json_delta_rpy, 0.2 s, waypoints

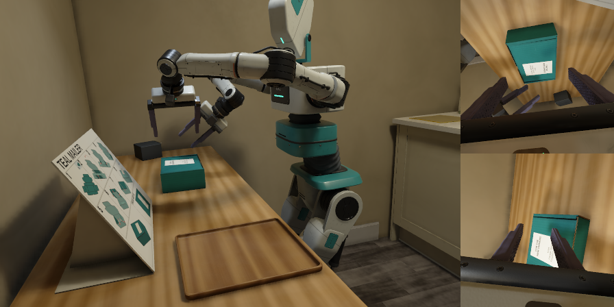R 521 -68 154, 73 -30 -61, -64 0 -77, 58. L 566 130 225, 0 -56 -83, 100 -1 0, 128. Base. Camera 591 1208 393, -18 -95 -24, -98 20 -6

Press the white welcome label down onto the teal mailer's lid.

{"right": {"position": {"x": -7.1, "y": -34.4, "z": 38.3}, "rotation": {"roll": -0.2, "pitch": 0.1, "yaw": -0.3}, "grip": 0.70}, "left": {"position": {"x": 0.1, "y": 0.0, "z": -0.1}}, "base": {"forward": 0.0, "left": 0.1, "turn_left": 0.0}}
